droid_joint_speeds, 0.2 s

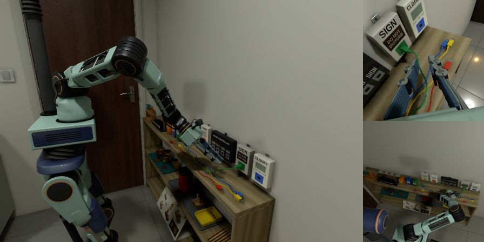R joints 60 70 50 116 35 -67 128, 569 -284 102, 53 -57 -63, -73 -69 0, 25. Torso joints 426. Base. Camera 113 -924 501, 39 88 -28, 91 -41 0

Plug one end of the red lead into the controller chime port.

[-0.29, 0.15, 0.11, -0.08, 0.52, -0.70, 0.38, 0.82, 0.000, 0.000, 0.000, 0.00]
